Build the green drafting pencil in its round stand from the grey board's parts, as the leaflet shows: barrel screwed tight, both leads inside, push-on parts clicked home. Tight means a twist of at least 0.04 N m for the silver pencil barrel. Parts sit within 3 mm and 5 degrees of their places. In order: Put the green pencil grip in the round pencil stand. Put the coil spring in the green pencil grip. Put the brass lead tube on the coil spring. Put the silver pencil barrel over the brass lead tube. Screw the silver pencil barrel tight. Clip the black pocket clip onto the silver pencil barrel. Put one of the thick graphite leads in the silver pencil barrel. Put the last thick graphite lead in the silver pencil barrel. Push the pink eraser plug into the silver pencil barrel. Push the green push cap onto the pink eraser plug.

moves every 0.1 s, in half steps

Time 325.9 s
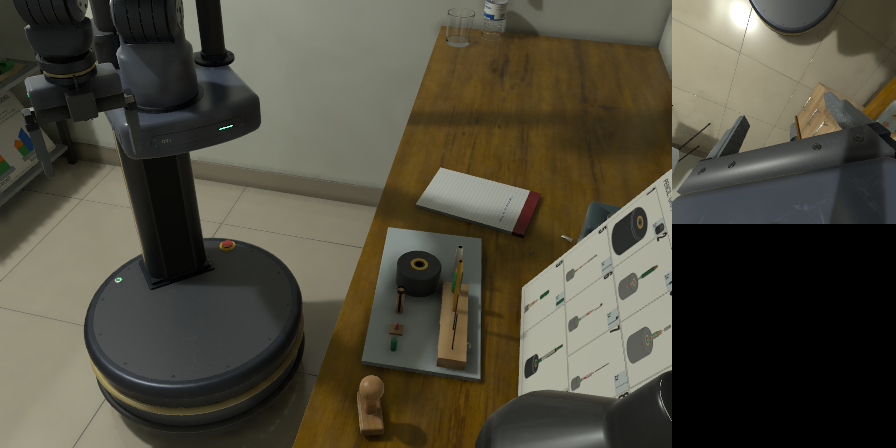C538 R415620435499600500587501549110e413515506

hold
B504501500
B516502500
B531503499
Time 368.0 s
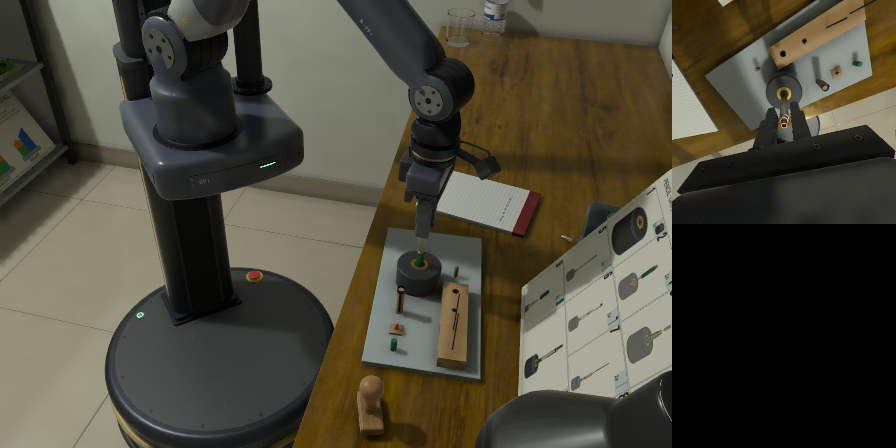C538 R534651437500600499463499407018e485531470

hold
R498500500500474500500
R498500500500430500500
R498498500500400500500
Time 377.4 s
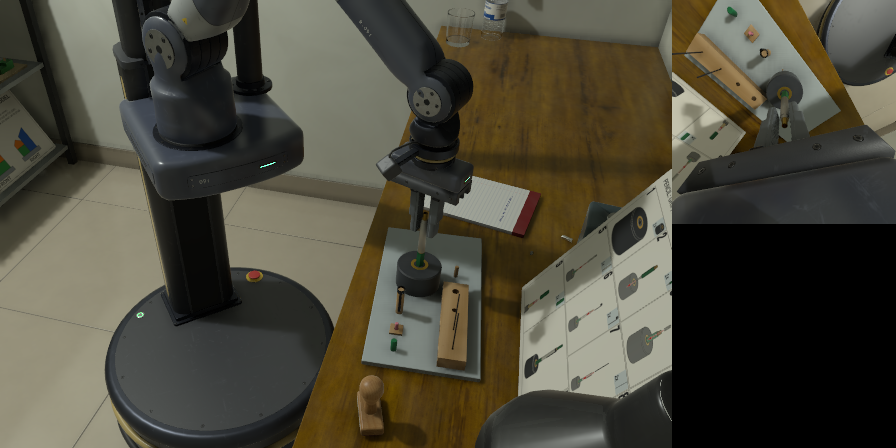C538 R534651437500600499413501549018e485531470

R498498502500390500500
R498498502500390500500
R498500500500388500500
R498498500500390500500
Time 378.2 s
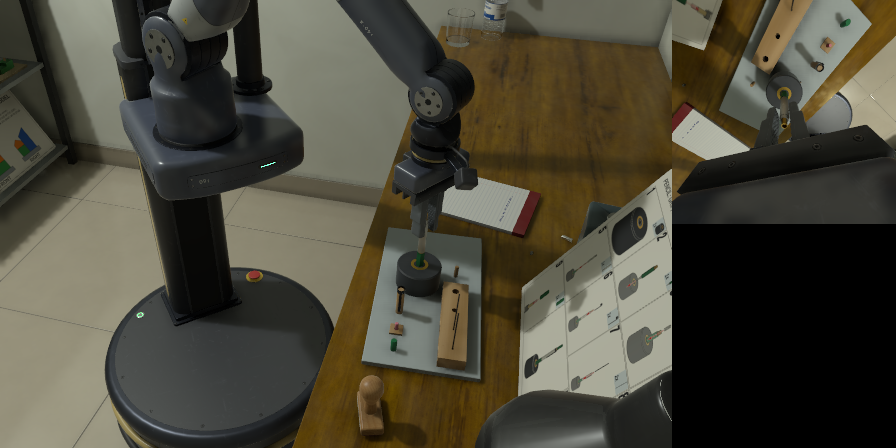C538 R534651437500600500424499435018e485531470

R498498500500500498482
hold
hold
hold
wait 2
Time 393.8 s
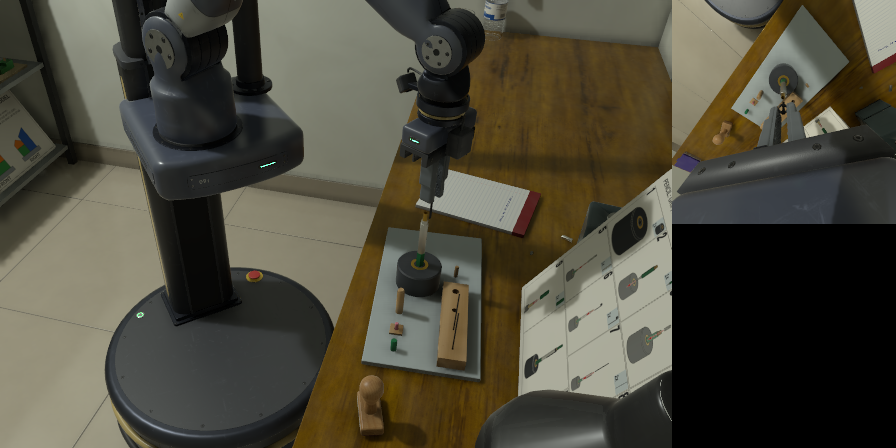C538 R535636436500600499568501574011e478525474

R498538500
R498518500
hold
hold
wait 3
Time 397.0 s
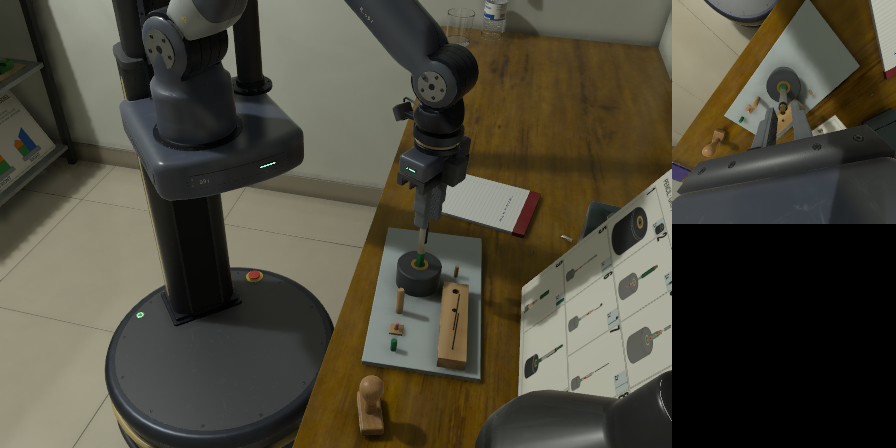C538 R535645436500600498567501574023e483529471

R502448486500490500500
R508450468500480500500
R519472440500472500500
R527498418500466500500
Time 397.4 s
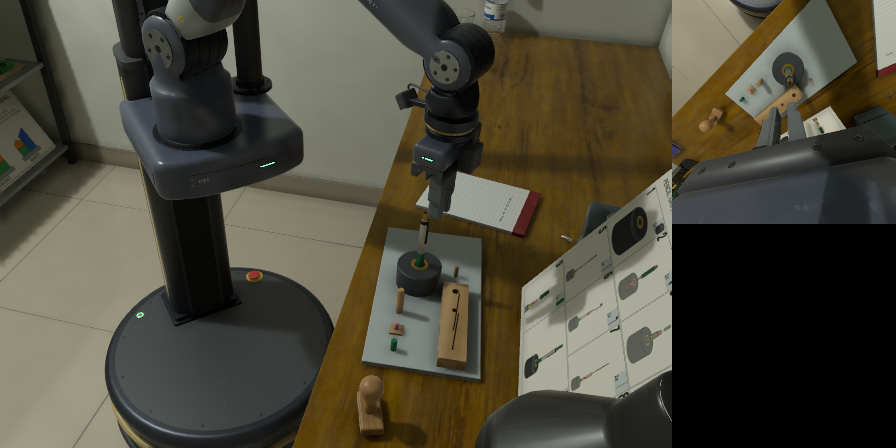C538 R538637427500600498554501584013e481528470

R529526408502462500500
R527542412500462500500
R521552430500468500500
R517554446498472500500
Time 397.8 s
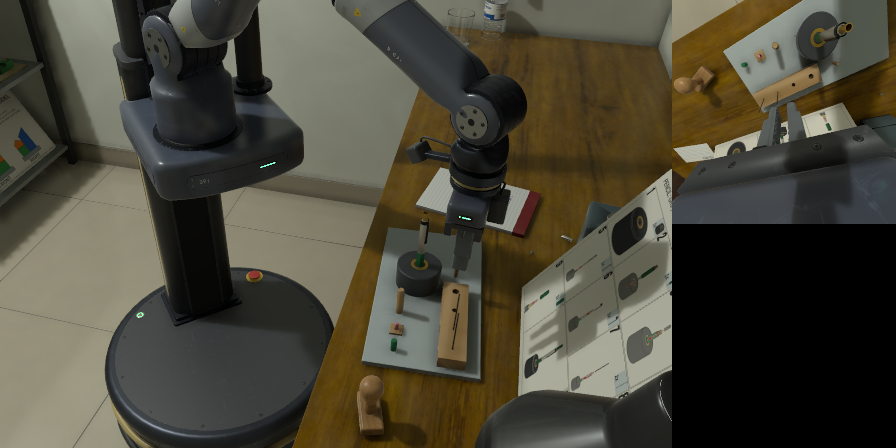C538 R544647410499600500531500595013e489541458

R510548468498478498500
R504534486498484498500
R498516496
R498506500
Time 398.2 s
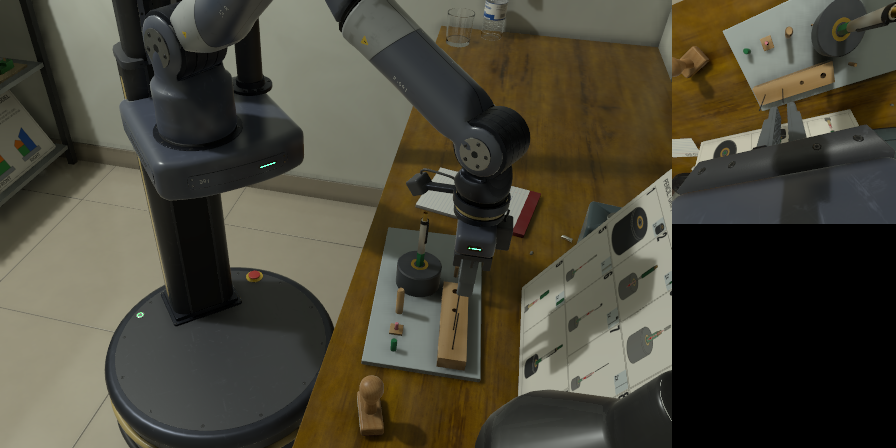C538 R545653407500600499521501598013e492547454

hold
R498498502500500500500
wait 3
R498508500498500500500
R498516502496500500500
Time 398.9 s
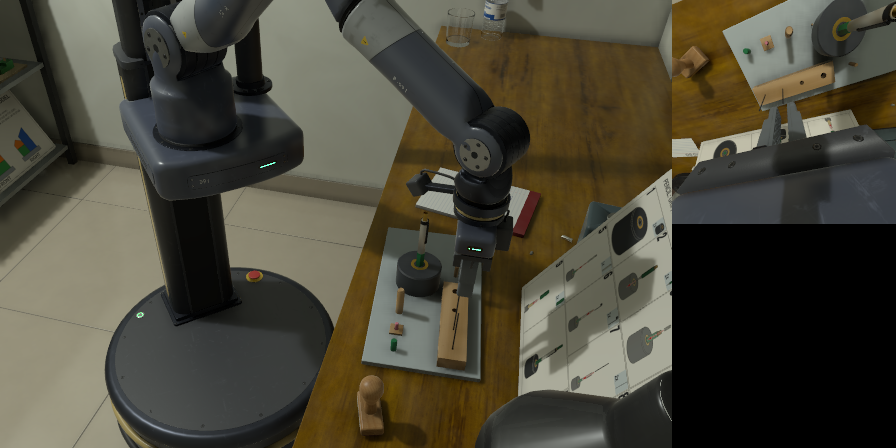C538 R545654407500600498521502598013e492548454

R496520502
R496516502
R498512500
R498508500
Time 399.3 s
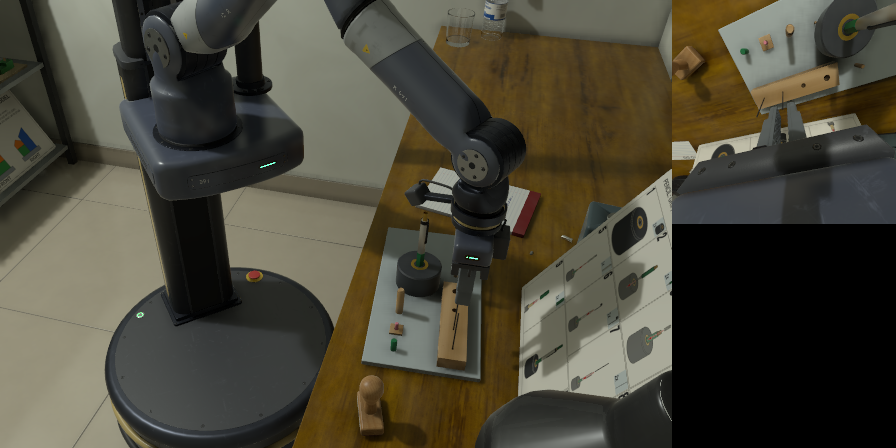C538 R545658407500600497521503598013e493549453

hold
hold
R498498502500500500497
hold
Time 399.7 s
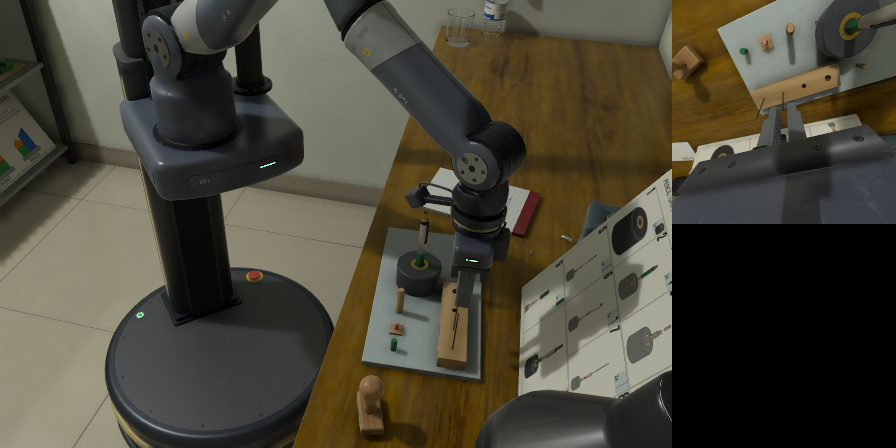C538 R545658407500600497521503598010e493550453

R498498502500500500497
hold
R498498500500500500497
hold
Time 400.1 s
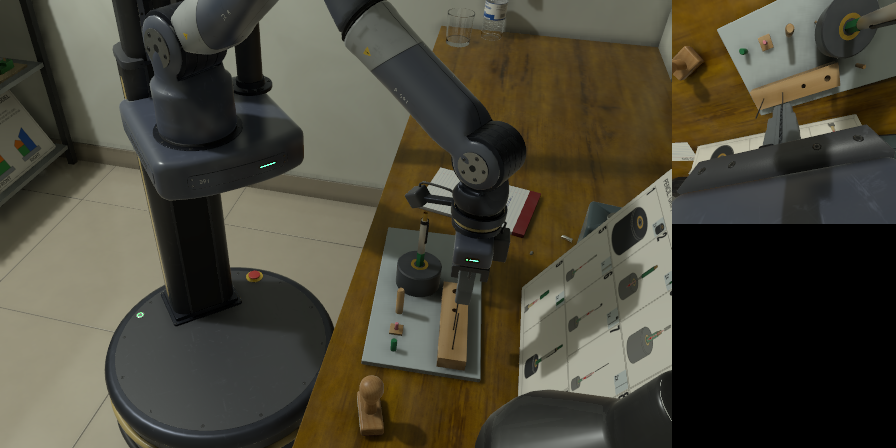C538 R545658407500600497521503598001e493550453

hold
hold
R496476502
R496452504
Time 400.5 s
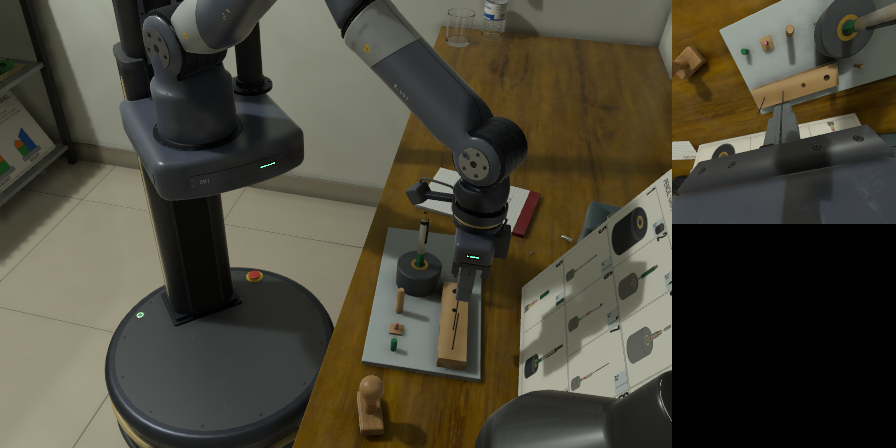C538 R545655407499600497521503598001e493549454

R494426516
R490412530500498500500
R485408548
R481412564502498500500
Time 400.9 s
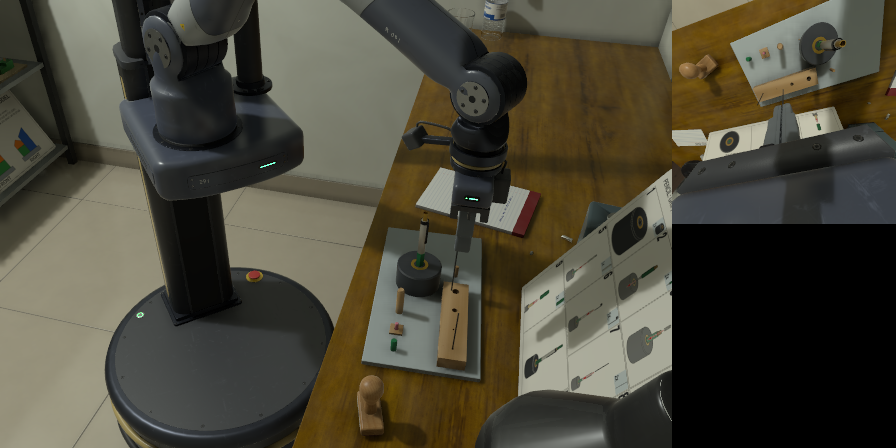C538 R543637415500600497520503598001e487537461

R477418574502498500500
R475424580502496500500
R477438576
R479450568502498500500
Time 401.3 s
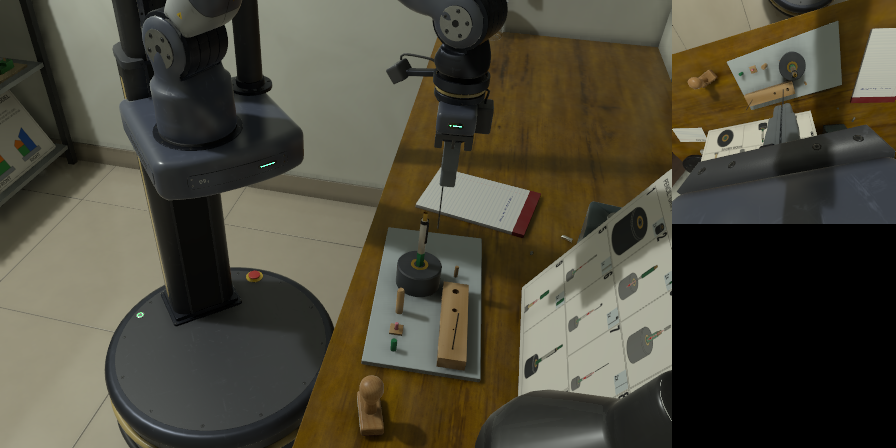C538 R538622431500600498518502598001e477525473

R483472550
R488488536
R492498518502500500500
hold
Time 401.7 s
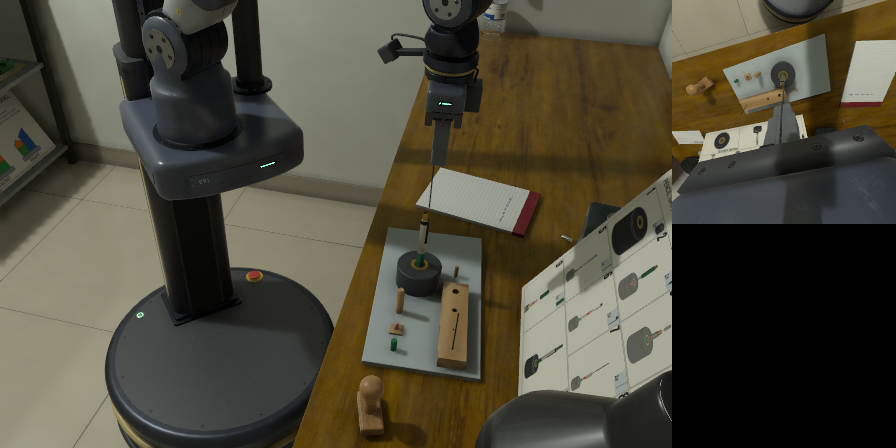C538 R536620437500600499518501598001e473521478

hold
hold
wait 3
R496504500502500502500
R492510500
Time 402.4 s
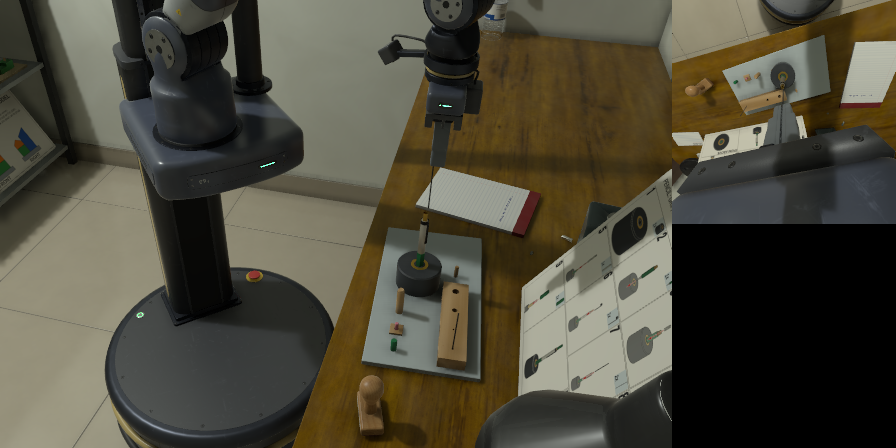C538 R536621437499600500518500598001e474521478

R494510498
R496510500
R498512500
R496514500
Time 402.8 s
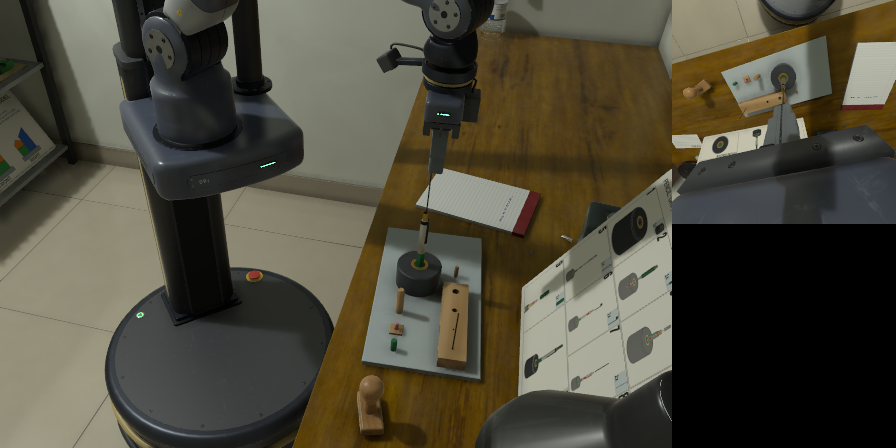C538 R536624437499600500518500598001e475522477

R496514500
R498516500
R498526500
R498538502
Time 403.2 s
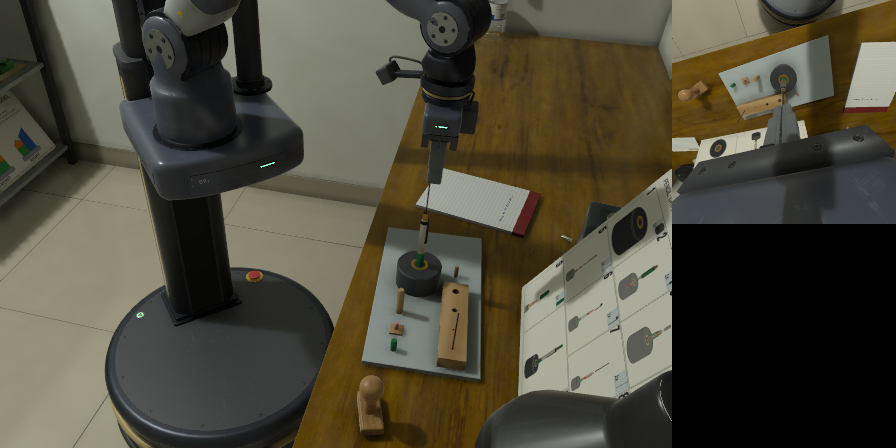C538 R535629437499600500518500598001e476523476

R498550500
R498556500
R498552500
R498544500
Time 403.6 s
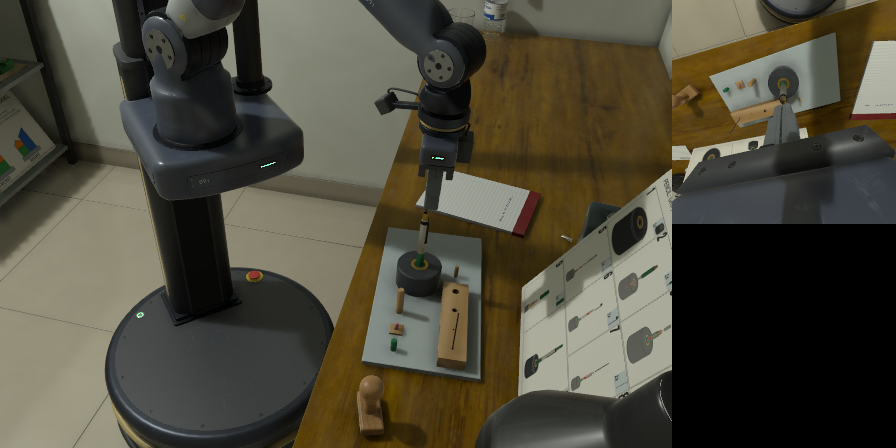C538 R536640437499600500518500598001e481527473

R498526500
hold
hold
hold
R498498502500500500512
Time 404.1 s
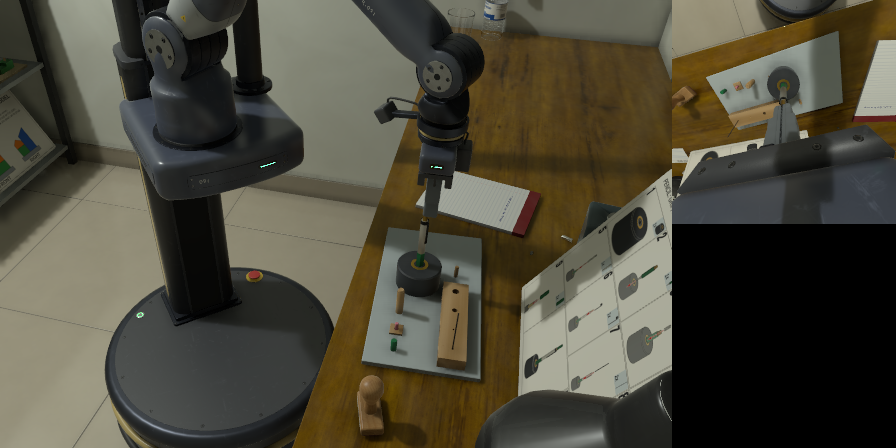C538 R536642437499600500518500598001e482528472

hold
hold
hold
R498494494
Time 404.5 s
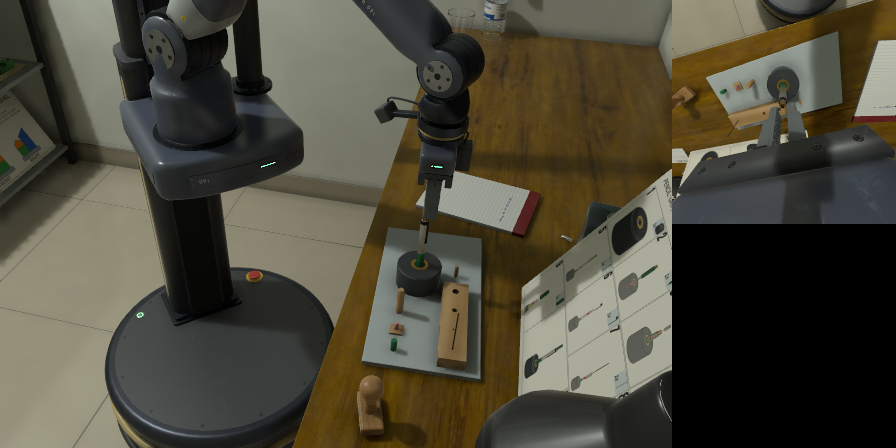C538 R536642437499600500518500598013e482528472

R500484482
R505482460
R511488432
R515500414
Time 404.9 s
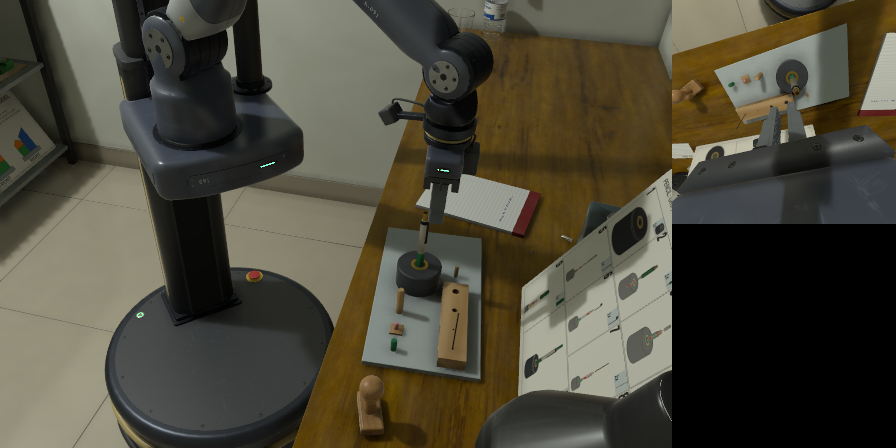C538 R537640428499600500518500598013e483530468

R515510406
R515518406498500498500
R515524408
R515532418
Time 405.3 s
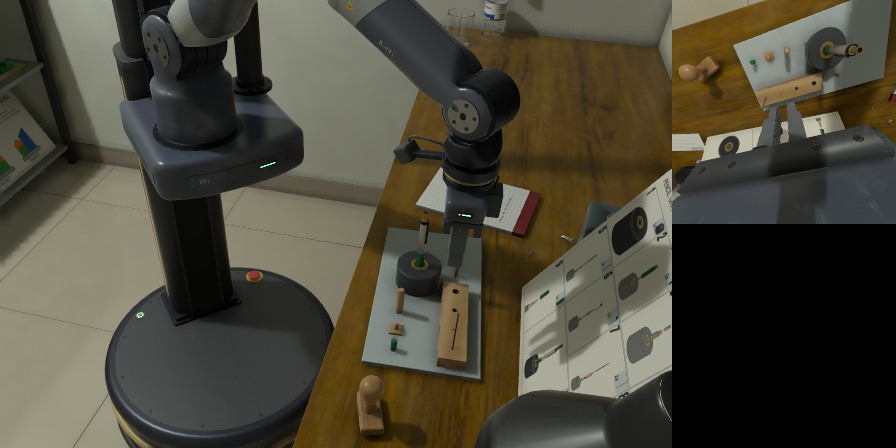C538 R541643408499600500518500598013e487541457

R511538436
R507538458
R502532478
R500522492
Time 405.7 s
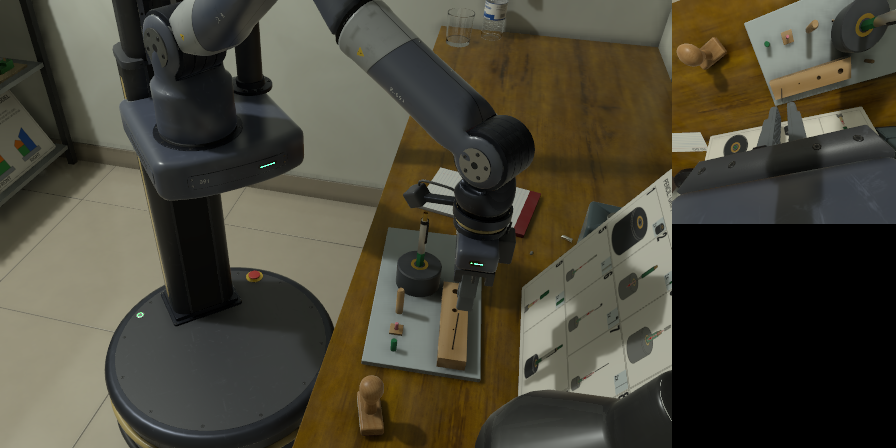C538 R544652398499600500518500598013e491551449

hold
hold
hold
hold
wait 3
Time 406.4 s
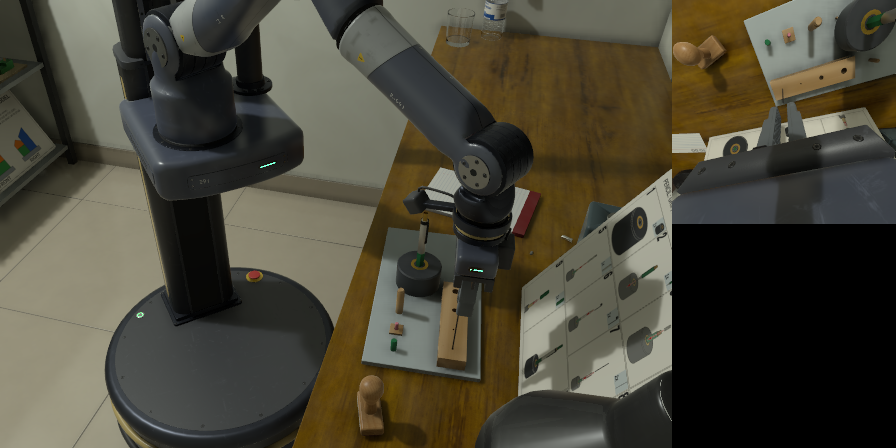C538 R544653397500600499518501598013e491552449

R498508502498500500500
R498518502496500500500
R498520502
R496516500498500500500
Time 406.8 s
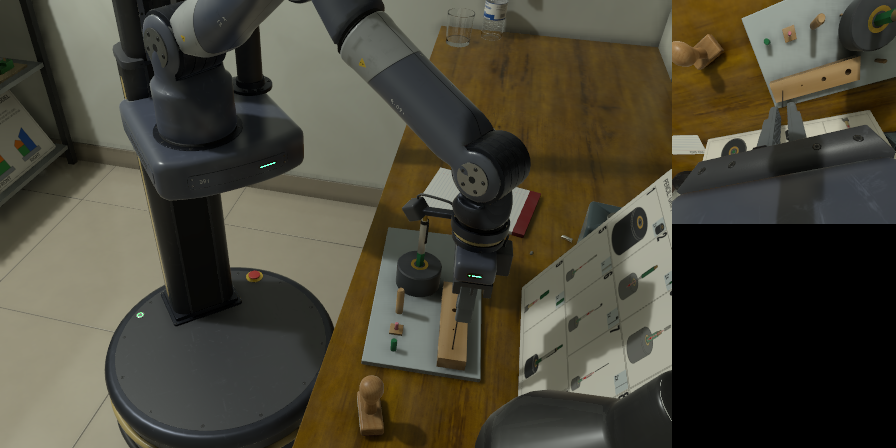C538 R544657398500600498518502598013e492553449

R496512500
R498508502
hold
hold
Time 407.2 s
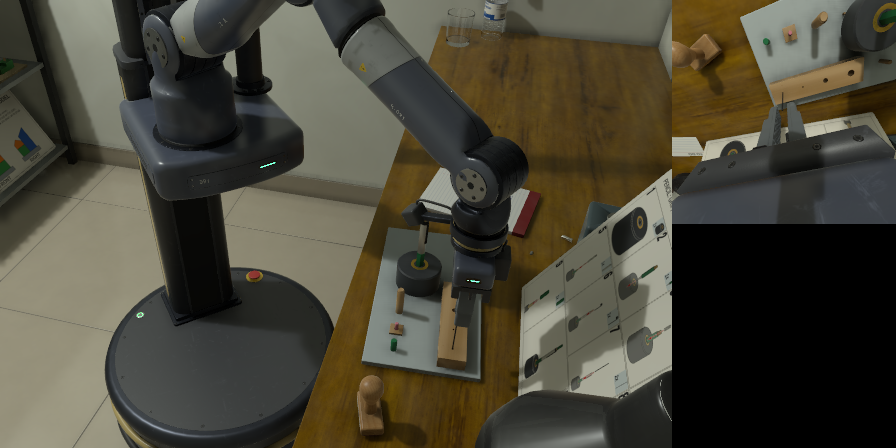C538 R544658398499600497518503598013e492554449

R498498500500500500497
hold
R498498500500500500497
hold
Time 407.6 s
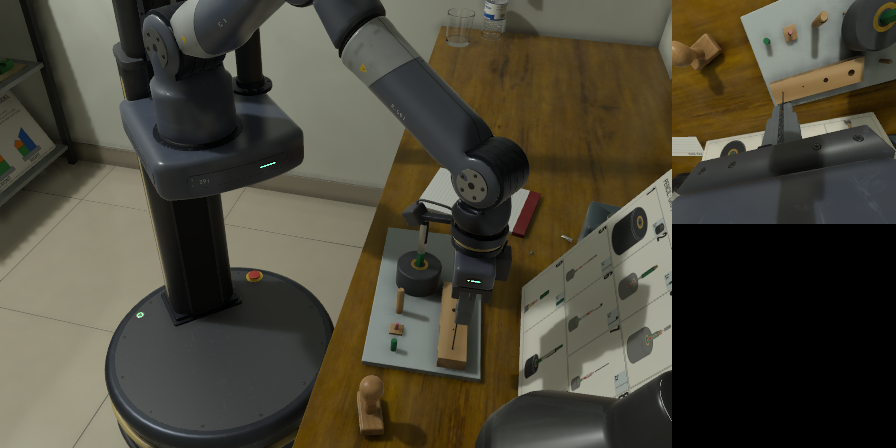C538 R544658398499600497518503598004e492554449

R496498502500500500497
hold
hold
hold
R498478500
